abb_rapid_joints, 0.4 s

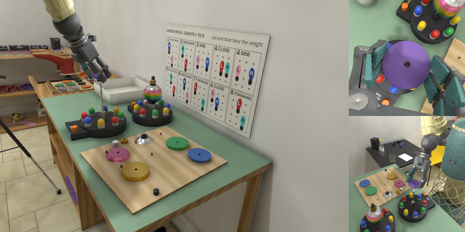R joints 156 9 35 122 -72 -29 76, 671 19 1065, 50 9 -86, 17 -99 -1, 69. Torso joints 568. Camera 214 -872 1305, 66 64 -39, 71 -70 5
MoveAbsJ [155.6,8.6,35.0,121.5,-71.6,-28.9,76.4], vmax, fine, tool0;
g_MoveTo 69.2;
Set_torso [567.5];

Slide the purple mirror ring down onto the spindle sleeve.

MoveAbsJ [155.4,7.5,34.0,121.9,-73.0,-27.2,78.2], vmax, fine, tool0;
g_MoveTo 59.5;
